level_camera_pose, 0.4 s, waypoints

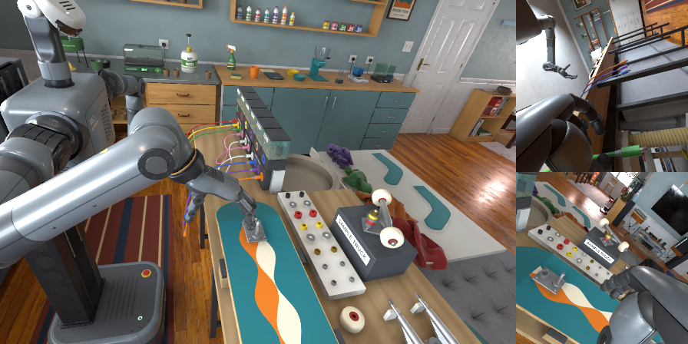R -34 395 407, 0 100 -1, 98 0 21, 96, tips 17 -13 122, 29 106 123, 6 107 125, -18 107 121. L -320 807 1144, 98 22 -1, -8 38 92, 13, tips 17 -26 107, 26 -67 109, 6 -44 75, -13 -40 67. Base. Camera 1570, 7 56 82, 99 -12 0
R491599352500600499598500521096t500500500i500500500m500500500r500500500 L420702536598522499492538592013t500500500i500500500m500500500r500500500 B500500500

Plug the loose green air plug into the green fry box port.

R491599352500600500598500521096 L427705536598521500492538592013
